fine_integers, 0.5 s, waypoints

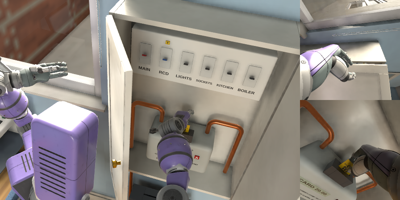R 653 216 114, 43 3 -90, 65 68 34, 0, tips 18 49 120, 22 59 124, 4 60 125, -15 123 115. L 214 414 431, 70 -62 37, -72 -58 39, 26, tips 15 -26 124, 20 -67 126, 4 -67 125, -13 -67 122. Camera 42 -436 1031, 41 63 -66, 87 -49 7
65329,21608,11440,10758,25086,2908,0,1802,4902,11966,2183,5882,12389,434,5960,12541,-1465,12313,11498,21400,41436,43105,13755,-2018,17089,2596,1521,-2619,12409,2049,-6714,12554,424,-6717,12491,-1282,-6745,12188

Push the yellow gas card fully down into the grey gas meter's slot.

65019,21447,13118,10712,25139,3133,124,1827,4554,11986,2200,6245,12413,430,6292,12523,-1466,12299,11505,21475,41501,43083,13755,-2015,17088,2617,1521,-2651,12395,2029,-6661,12538,427,-6724,12488,-1264,-6681,12120
